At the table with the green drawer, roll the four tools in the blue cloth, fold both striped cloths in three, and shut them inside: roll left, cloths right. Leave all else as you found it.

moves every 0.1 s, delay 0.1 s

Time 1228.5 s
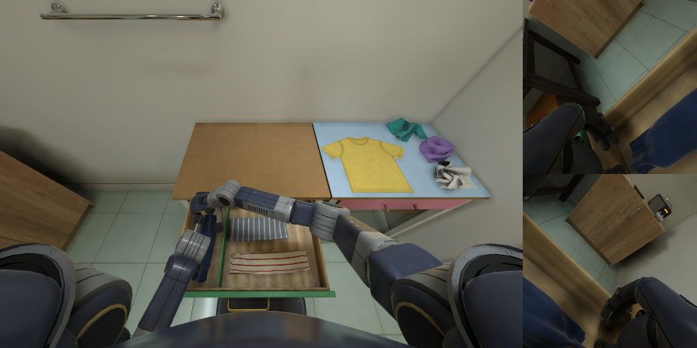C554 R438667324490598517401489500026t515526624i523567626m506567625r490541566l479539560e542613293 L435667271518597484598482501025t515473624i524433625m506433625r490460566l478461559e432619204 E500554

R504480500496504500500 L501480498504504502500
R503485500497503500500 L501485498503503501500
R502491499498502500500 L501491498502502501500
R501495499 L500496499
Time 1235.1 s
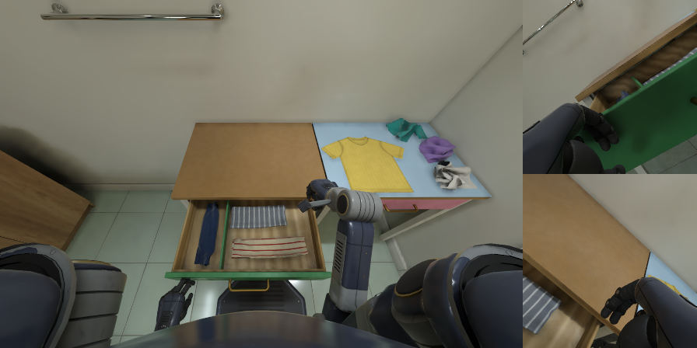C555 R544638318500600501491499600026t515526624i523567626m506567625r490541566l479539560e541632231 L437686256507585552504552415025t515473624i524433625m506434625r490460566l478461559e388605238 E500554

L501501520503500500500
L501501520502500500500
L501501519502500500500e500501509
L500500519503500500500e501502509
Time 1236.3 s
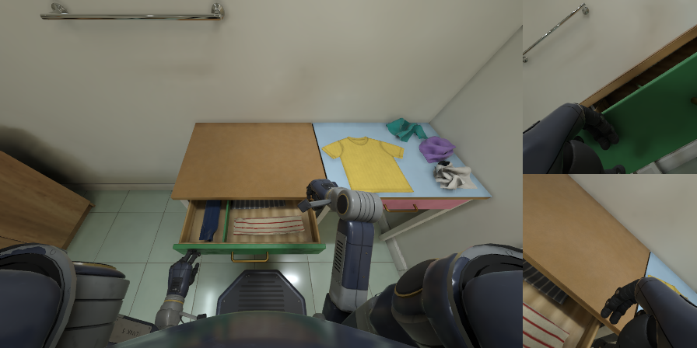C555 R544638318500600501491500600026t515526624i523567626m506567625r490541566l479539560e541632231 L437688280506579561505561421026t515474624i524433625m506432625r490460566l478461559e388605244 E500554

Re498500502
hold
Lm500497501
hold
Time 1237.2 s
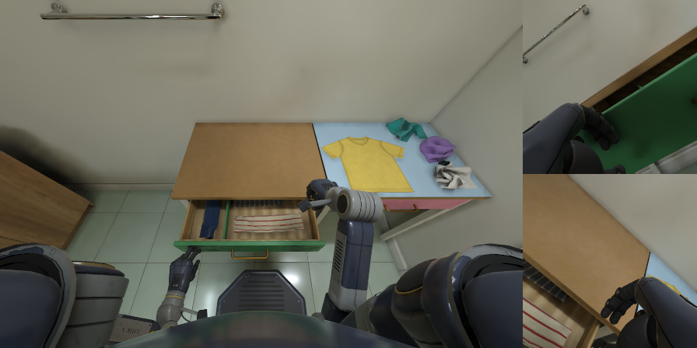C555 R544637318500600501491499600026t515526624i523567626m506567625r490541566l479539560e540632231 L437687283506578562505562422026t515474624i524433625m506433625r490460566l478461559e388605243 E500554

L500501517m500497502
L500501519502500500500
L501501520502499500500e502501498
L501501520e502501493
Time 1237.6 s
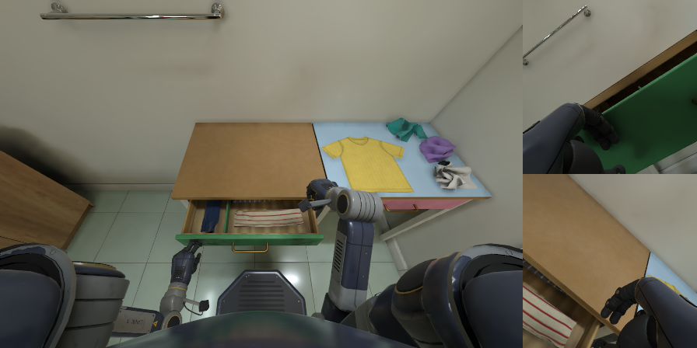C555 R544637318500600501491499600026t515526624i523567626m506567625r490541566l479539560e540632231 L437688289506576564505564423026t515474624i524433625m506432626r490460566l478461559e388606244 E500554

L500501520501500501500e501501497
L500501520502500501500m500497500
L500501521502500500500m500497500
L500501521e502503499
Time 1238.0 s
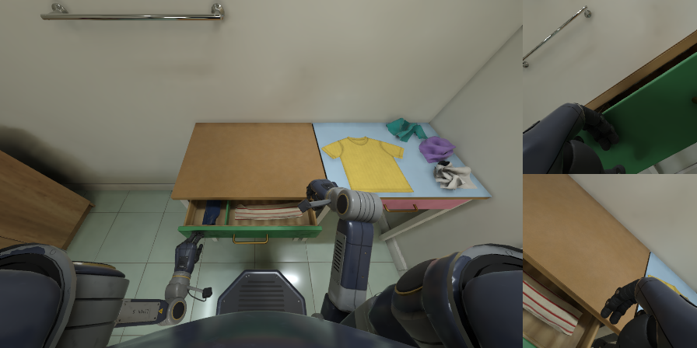C555 R544638318500600501491499600026t515526624i523567626m506567625r490541566l479539560e540632231 L437688298505575566505566425026t515474624i524433625m506433626r490460566l478461559e389607243 E500554

L500501521501500500500e503503494
L500501520502500500500e504504497
L500501520
L500501520501500500500
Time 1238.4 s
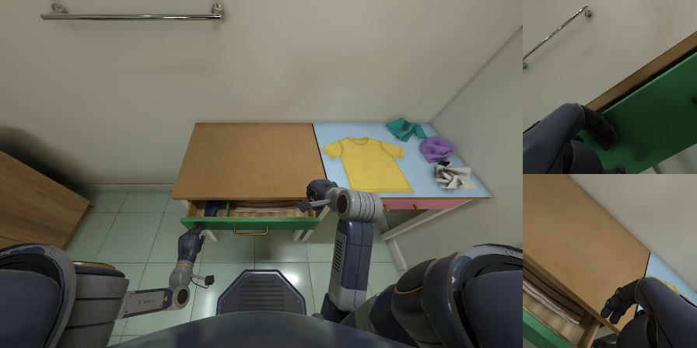C555 R544638318500600501491499600026t515526624i523567626m506567625r490541566l479539560e540632231 L437689307506573568505568427026t515474624i524433625m506433625r490460566l478461559e391608242 E500554

L501501520502500500500e504505500
L501501520e506507495
L500501518e505505498
L500500516501500500500m500498500
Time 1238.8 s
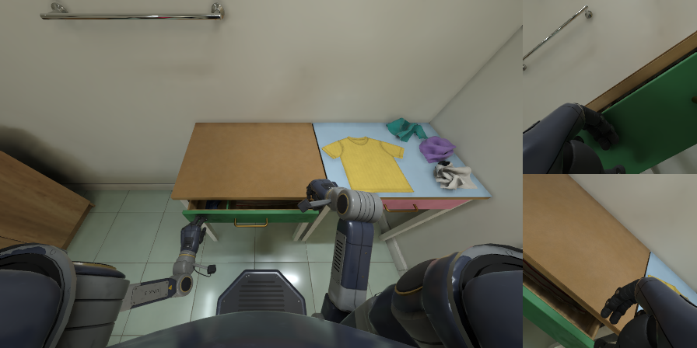C555 R544638318500600500491500600026t515526624i523567626m506567625r490541566l479539560e540632231 L437689316505571570505570429026t515474624i524433625m506432626r490460566l478461559e393610242 E500554

L500500514
L500500513
L501500512
L501500511e503503498
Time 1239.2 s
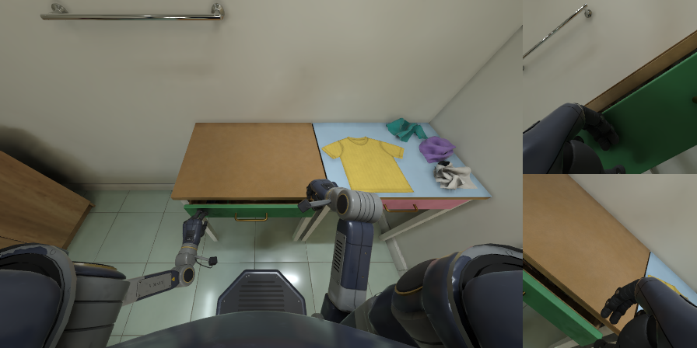C555 R544638318500600501491500600026t515526624i523567626m506567625r490541566l479539560e540632231 L437689322506570571505571430026t515474624i524433625m506433625r490460566l478461559e394612244 E500554

L500500510e503504495
L500500508e503503496
L500500507m500497501
L500500507
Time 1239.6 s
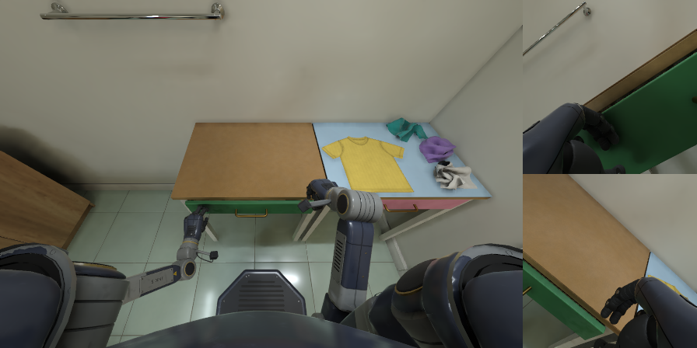C555 R544637318500600501491500600026t515526624i523567626m506567625r490541566l479539560e540632231 L437689327505570571505571430026t515474624i524433625m506433625r490460566l478461559e395613242 E500554

L500500506
L500500506
L501500505
L501500504m500497501
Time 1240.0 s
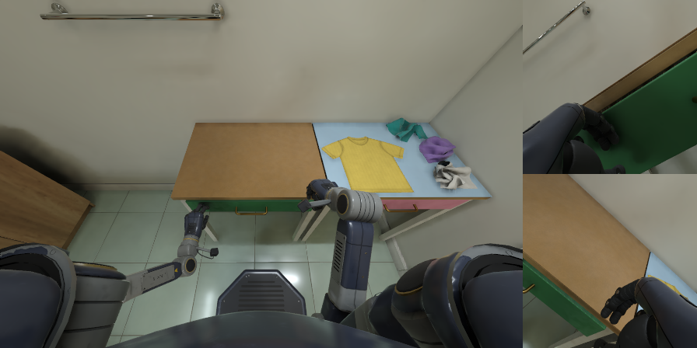C555 R544638318500600501491500600026t515526624i523567626m506567625r490541566l479539560e540632231 L437689329505570571505571430026t515474624i524433625m506433625r490460566l478461559e396614243 E500554

L500500503m501497502
L500500502
hold
L501500501
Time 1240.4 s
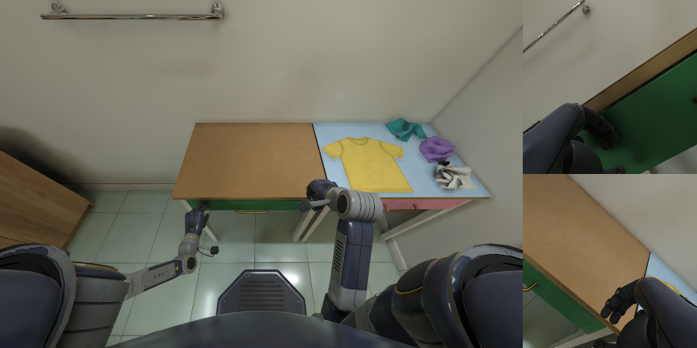C555 R544638318500600500491500600026t515526624i523567626m506567625r490541566l479539560e540632231 L437689331505570571505571430026t515474624i524433625m507432626r490460566l478461559e396614244 E500554

hold
Lm500497500
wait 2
L501500501m500497500e502502495
L501500502e503503492
L501500502e503503494
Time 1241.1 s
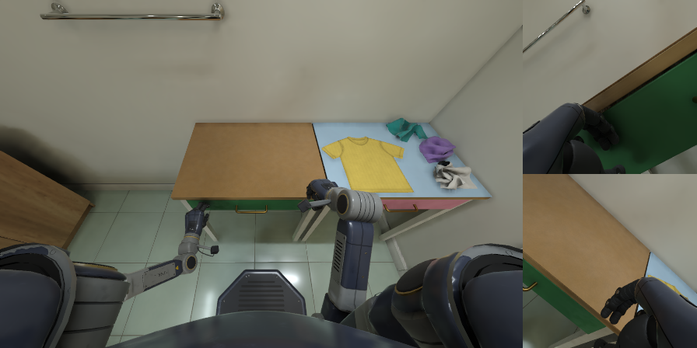C555 R544638318500600500491500600026t515526624i523567626m506567625r490541566l479539560e540632231 L437689331505570571505571430026t515474624i524433625m507433625r490460566l478461559e397614243 E500554

L500500502m500497501
L500500503
hold
L501500502
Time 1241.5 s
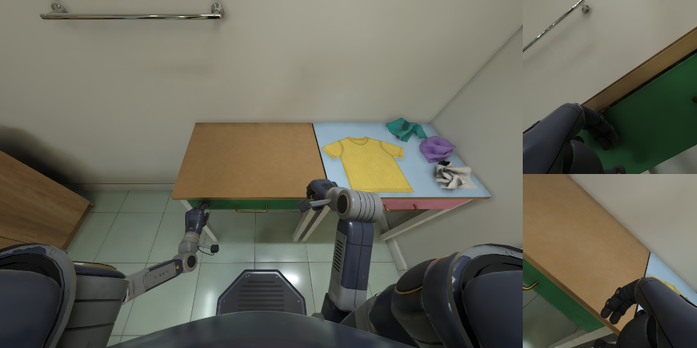C555 R544637318500600501491499600026t515526624i523567626m506567625r490541566l479539560e540632231 L437689332505570571505571430025t515474624i524433625m506433625r490460566l478461559e397615242 E500554

hold
Lm499496502
Lm499495502
hold
Rt500496500i500504500m500504500 Lt500505500i500495500m500490501
Rt500487500i500513500m500513500 L499500498t500513500i500487500m500479501
Rt500480500i500520500m500520500 L499500494t500520500i500480500m500468499
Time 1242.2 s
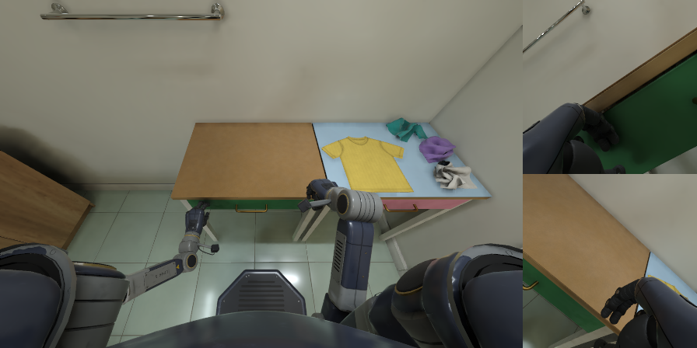C555 R544637318500600501491499600026t515526624i523568626m506568625r490541566l479539560e540632231 L437688332505570571505571430025t515474624i524433625m506434625r490460566l478461559e397615242 E500554

Rt500475500i500524500m500525500 L499497488499500500500t500525500i500476500m500458496
Rt500475499i500522500m500526500 L499495483498500500500t500526499i500476500m499452492
Rt500481498i500515499m500518500 L499496481t500519498i500483499m500459491
Ri500509498 L499496481499500500500i500492498m500470491
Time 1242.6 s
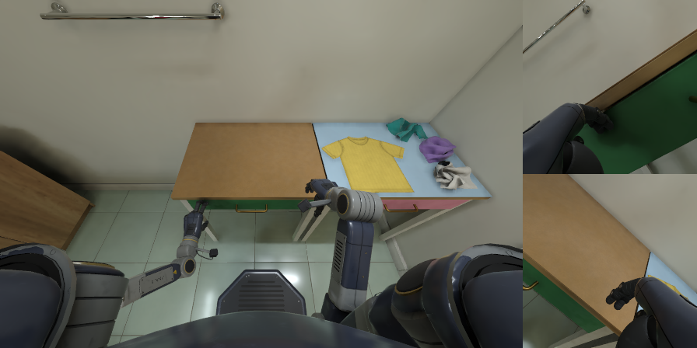C555 R544637318500600500491500600084t515498625i524597626m507597626r490541566l479539560e540632231 L436688327505571570505570428087t515503625i524403626m506398624r490460566l478461559e396613239 E500554

L499495481498500500500i500497499m500483494
L499494480t500501500m500493498
L498493481498501500500m501513506
L497490483496501500500m501522509
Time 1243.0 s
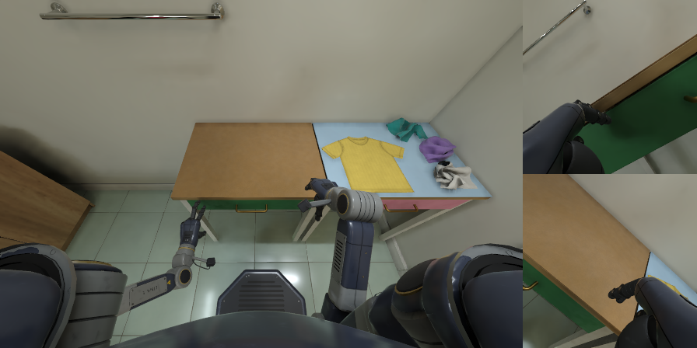C554 R541635319500600500491500600096t515488623i524603625m507606626r490541566l479539560e536629232 L432684319505573568505568427096t515512623i524395625m505369616r490460566l478461559e389607235 E500554

L496487484495500500500m501520507
L496486485496500500500m500512503
L496486485496501500500m500505501
L496485486495501500500
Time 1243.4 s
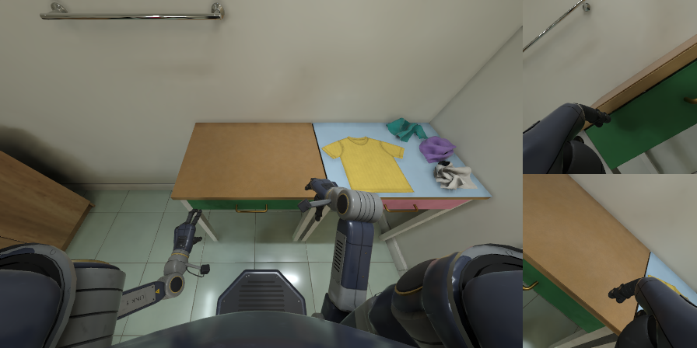C554 R541635319500600500491500600096t515488623i524603625m507606626r490541566l479539560e536629232 L430679312506577564505563423096t515512623i524394624m507392625r490460566l478461559e384600231 E500554

L497486486495500500500
L497486486496500500500
L496485486496500500500
L496486486495501500500
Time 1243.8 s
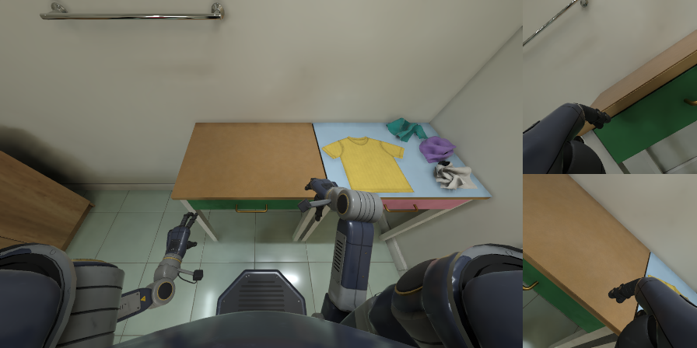C554 R541635319500600500491500600096t515488623i524604625m507606626r490541566l479539560e536629232 L428673306506581558505558418096t515512623i524394624m506394625r490460566l478461559e380591227 E500554

L496486486495501500500
L496487487496500500500e500483479
L498489490497500499500e512491459
L499492492498500500500e521497452
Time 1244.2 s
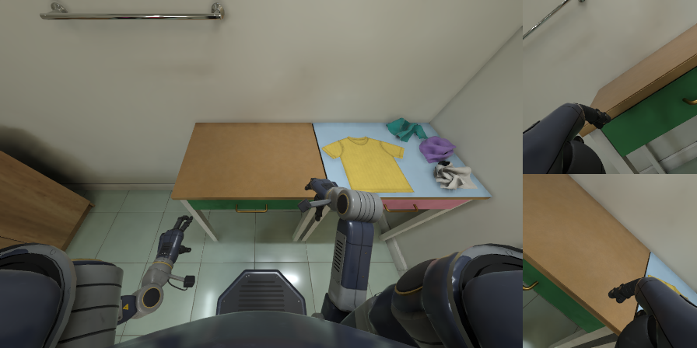C554 R541635319500600500491500600096t515488623i524604625m507606626r490541566l479539560e536629232 L426667300506585552504551414096t515512623i524394624m506394625r490460566l478461559e378583221 E500554

L499496495e516500469
Le506500490
hold
hold
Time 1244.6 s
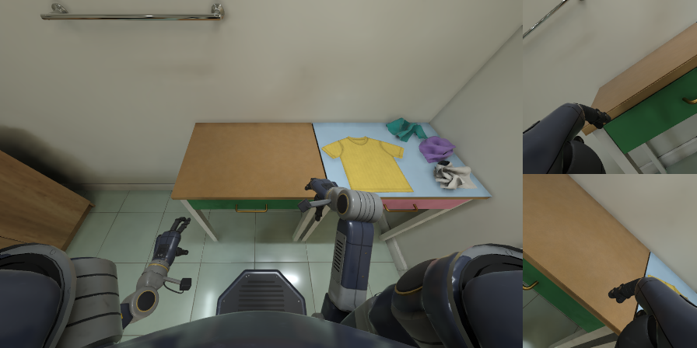C555 R544637318500600501491499600096t515488623i524604625m507606626r490541566l479539560e540632231 L429668297506586550504550413096t515512623i524394624m506394625r490460566l478461559e387585207 E500554

hold
hold
L501499499
hold
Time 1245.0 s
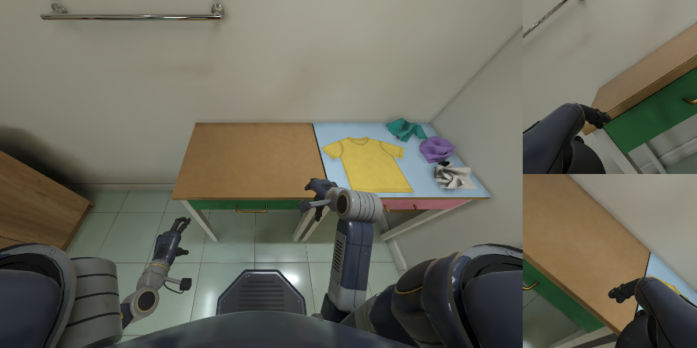C555 R544638317500600500491500600096t515488623i524604625m507606626r490541566l479539560e540632230 L429668297506586550504550413096t515512623i524394624m506394625r490460566l478461559e387585207 E500554

hold
hold
hold
hold
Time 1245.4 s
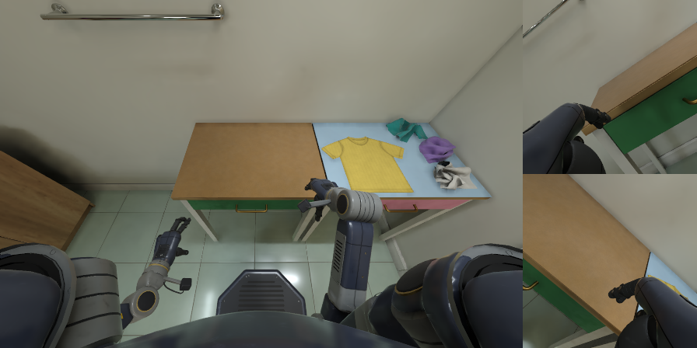C555 R544638318500600500491500600096t515488623i524604625m507606626r490541566l479539560e540632230 L429668297506586550504550413096t515512623i524394624m506394625r490460566l478461559e387585207 E500554

hold
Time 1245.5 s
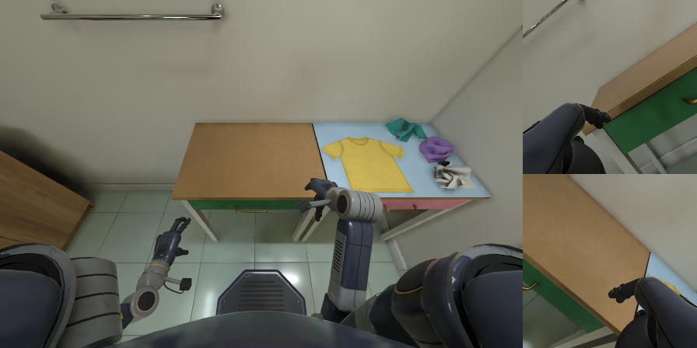C555 R544638318500600500491500600096t515488623i524604625m507606626r490541566l479539560e540632230 L429668297506586550504550413096t515512623i524394624m506394625r490460566l478461559e387585207 E500554

hold
hold
hold
hold
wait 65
done
